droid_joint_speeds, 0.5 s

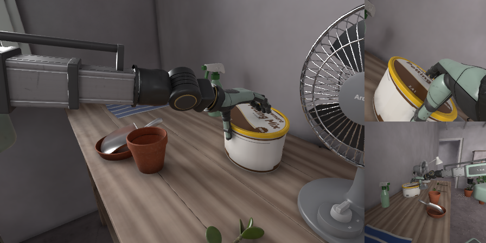R joints -32 78 81 79 34 -17 -37, 648 426 117, 34 31 -89, 66 60 46, 96, tips 15 -15 122, 21 106 124, 4 106 125, -12 107 121. Torso joints 671. Camera 644 -182 390, -25 88 -41, 97 25 -6

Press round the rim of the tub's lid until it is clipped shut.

[-0.02, 0.02, 0.022, 0.022, -0.08, 0.00, 0.09, 0.02, 0.003, 0.009, 0.002, 0.000, 0.000, 0.000, 0.000, 0.000, 0.000, 0.000, 0.000, 0.000, 0.000]
